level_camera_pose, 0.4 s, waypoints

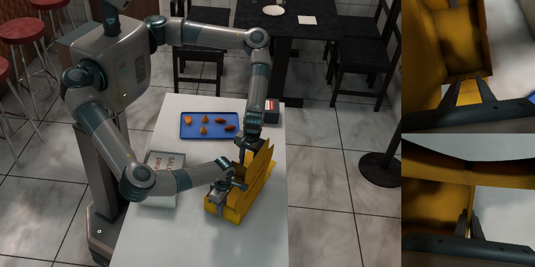R 88 1338 993, 0 100 0, -52 0 -86, 10. L 209 1287 1200, -1 100 0, -84 -1 54, 47. Base. Camera 1371, 0 67 74, 100 0 0
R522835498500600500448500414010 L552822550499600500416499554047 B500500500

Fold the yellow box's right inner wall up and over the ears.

R522835498500600500448500415005 L552825551500600500416500554047
